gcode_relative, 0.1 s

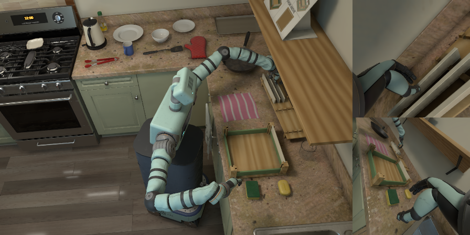R 451 -351 1142, 12 19 -97, 51 83 23, 60, tips 12 3 104, 17 76 106, 4 76 105. L 567 563 1016, 0 0 -100, -90 -44 0, 15, tips 13 -26 104, 18 -53 105, 4 -53 106. Base. Camera 508 -1023 2421, -27 60 -76, 94 34 -7

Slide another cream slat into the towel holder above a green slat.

T1 G91 G1 X0.0 Y0.0 Z0.0 A0.0 B0.0 C0.0 S59.9
T2 G91 G1 X0.0 Y-0.3 Z-0.4 A0.0 B0.0 C0.0 S15.1
